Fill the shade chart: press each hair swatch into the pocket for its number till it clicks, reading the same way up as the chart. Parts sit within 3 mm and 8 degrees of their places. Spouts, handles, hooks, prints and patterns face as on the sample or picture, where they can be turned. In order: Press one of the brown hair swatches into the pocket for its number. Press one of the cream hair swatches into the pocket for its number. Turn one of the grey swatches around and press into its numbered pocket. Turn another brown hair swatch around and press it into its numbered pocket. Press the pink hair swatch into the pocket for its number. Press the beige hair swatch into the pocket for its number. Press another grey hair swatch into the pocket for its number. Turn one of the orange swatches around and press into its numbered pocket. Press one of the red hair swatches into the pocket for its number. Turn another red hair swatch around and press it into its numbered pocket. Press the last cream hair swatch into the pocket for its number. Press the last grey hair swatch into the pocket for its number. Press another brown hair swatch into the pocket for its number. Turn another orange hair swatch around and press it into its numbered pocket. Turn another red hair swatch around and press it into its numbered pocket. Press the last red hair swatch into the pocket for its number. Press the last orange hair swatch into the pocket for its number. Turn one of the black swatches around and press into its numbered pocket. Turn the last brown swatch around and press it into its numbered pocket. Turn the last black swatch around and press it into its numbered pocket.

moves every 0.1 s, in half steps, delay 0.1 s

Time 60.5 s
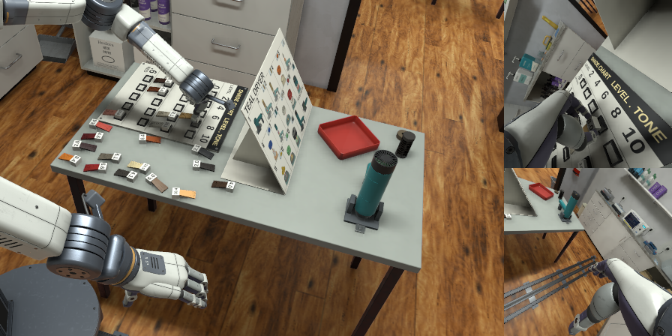C546 R473686353500600500596500527096t515488623i521606624m504606625r487607622l472604602e397576332 L472746540474596507474500403012t515472624i515435625m507455563r490457556l478458551e409661542

hold
hold
hold
L500508500t502484495i503516495
L500516500t502483495i503517495
L503518500
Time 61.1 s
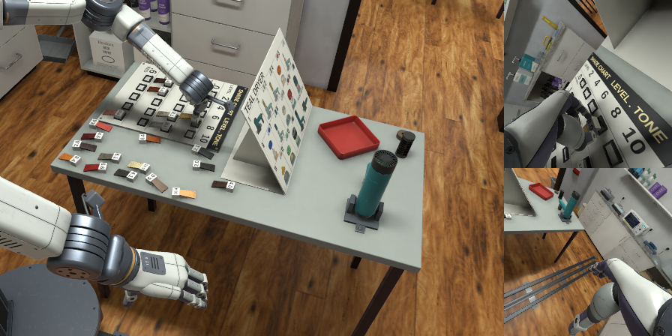C546 R473686353500600500596500527096t515488623i521606624m504606625r487607622l472604602e397576332 L471747540475596507474500404012t515472624i515435625m507455563r490457556l478458551e409661542

L506512500i502517494
L504506498
L501502496
L500502494
L498504496
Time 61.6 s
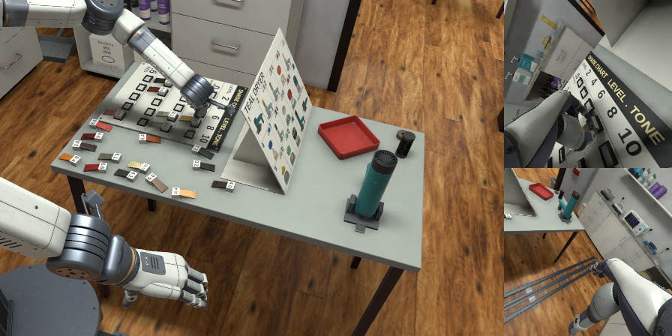C546 R473686353500600500596500527096t515488623i521606624m504606625r487607622l472604602e397576332 L472749540475596507474500404011t515472624i515436625m507455563r490457556l478458551e409663540

L498506499
L499508502
hold
L500504500500498500500
hold
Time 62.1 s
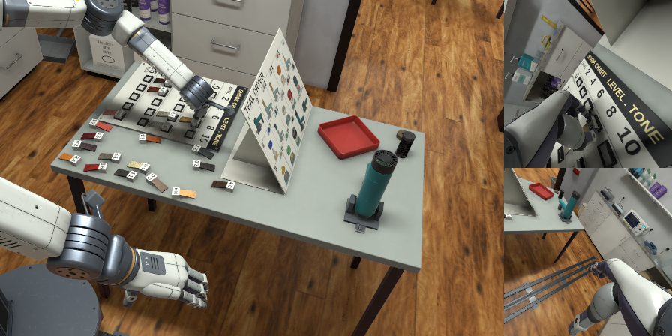C546 R473686353500600500596500527096t515488623i521606624m504606625r487607622l472604602e397576332 L472750540475596507474500404011t515472624i515435625m507455563r490457556l478458551e409664540

hold
L498514499t503480494i504520493
L498522499t503475492i504525491
L497526500t504475491
L498526499i504526490
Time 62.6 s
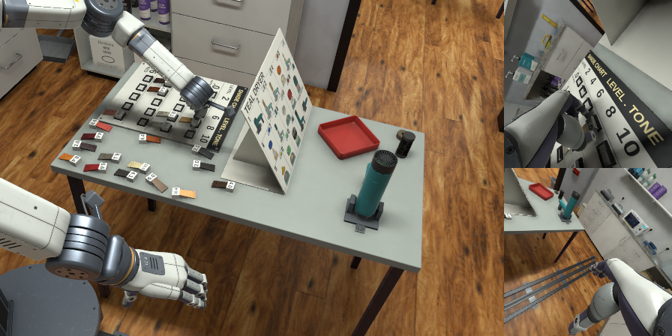C546 R472686353500600500596500527096t515488623i521606624m504606625r487607622l472604602e397576332 L472751540475597507475500403011t514471624i515436625m507455563r490457556l478458551e409665539

L497526500t504475491i505526490
L497526500
hold
hold
hold
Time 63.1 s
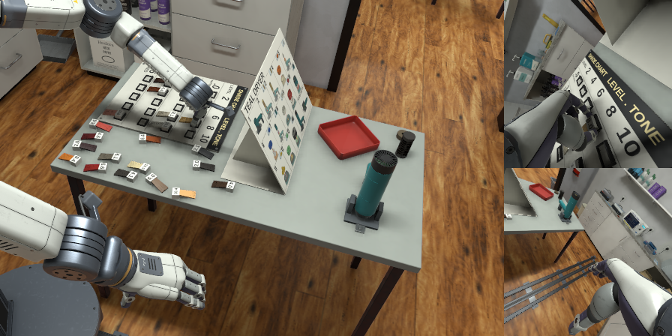C546 R472686352500600500596500527096t515488623i521606624m504606625r487607622l472604602e398576332 L471751540475597507475501403010t516471624i520435625m507455563r490457556l478458551e409665539

L503514500t501487497i499514496
L504504498t499500500i499500500e500490503
L504500498t499502500i500498500
L503498500t500504500i501496500
L500486500
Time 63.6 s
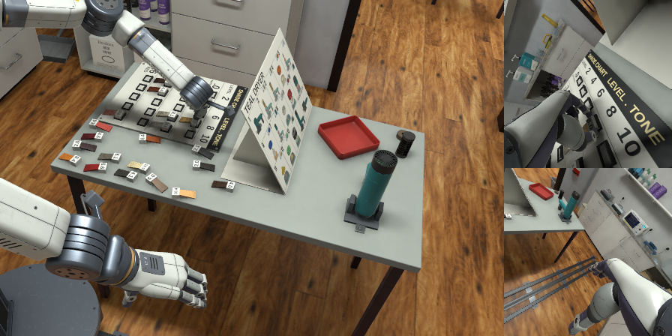C546 R473686353500600500596500527096t515488623i521606624m504606625r487607622l472604602e397576332 L472751540474596507475500403014t515473624i519433626m507455563r490457556l478458551e409664540

L497470497i501498500
L480460483t500502500i499499500m500501504r500502504l501502502
L460458466500498500500i497499500m500501506r500501503l500501503
L436464445500496500500t499502501i496498500r500502507l501502506
L418472430500496500500m499500506l500500504e482484527
